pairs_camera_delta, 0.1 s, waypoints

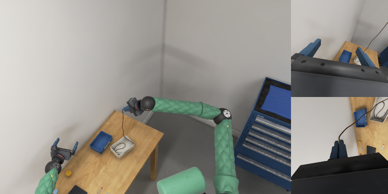R -130 80 1624, -70 20 69, 50 82 27, 3. L -490 282 1570, 13 -57 81, 98 18 -3, 110. Camera 1727, -1 -68 -73

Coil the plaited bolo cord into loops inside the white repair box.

R: position x=-9 y=+17 z=+31 rotation rx=+11.9 ry=-5.7 rz=-15.3 grip=-3 | L: position x=+0 y=+0 z=+1 rotation rx=+0.1 ry=+0.0 rz=+0.0
